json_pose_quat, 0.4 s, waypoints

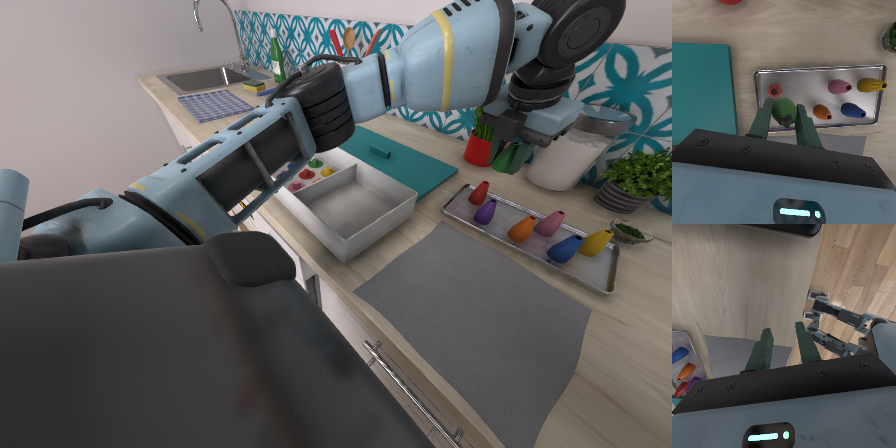R 370 -212 1059, 0 -1 -100, -93 -37 0, 32. L 680 143 1020, 30 -5 -95, -19 -98 -1, 30. Base. Head 49 46. Camera 188 61 1242, 45 53 -72, 76 -65 0
{"right": {"position": [0.370, -0.212, 1.059], "rotation": [0.003, 0.828, -0.560, 0.002], "gripper": 0.032}, "left": {"position": [0.680, 0.143, 1.020], "rotation": [0.011, 0.984, -0.097, 0.152], "gripper": 0.030}, "base": [0.000, 0.000, 0.000], "head": [0.862, 0.798]}

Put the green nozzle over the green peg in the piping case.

{"right": {"position": [0.370, -0.212, 1.058], "rotation": [0.004, 0.828, -0.560, 0.002]}, "left": {"position": [0.622, 0.275, 1.019], "rotation": [0.001, 0.989, -0.017, 0.146], "gripper": 0.027}}
